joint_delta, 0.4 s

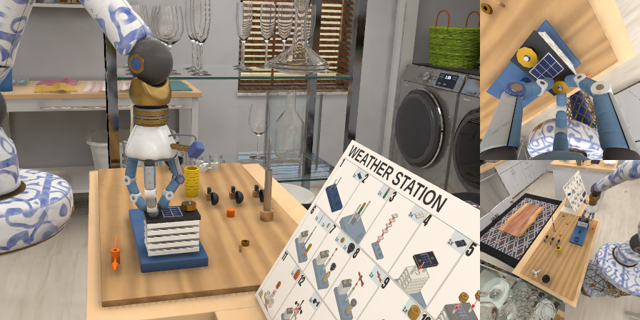R joints 14 19 -26 117 12 47 115, 375 -227 1000, -1 1 -100, -95 -32 0, 20, tips 0 -19 145, 19 6 146, -12 10 145. Torso joints 579. Base. Camera 281 -1132 1336, 26 93 -27, 96 -26 3

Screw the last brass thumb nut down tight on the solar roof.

R472506465500520500655485t500508497i483501494m507488494 B500500500
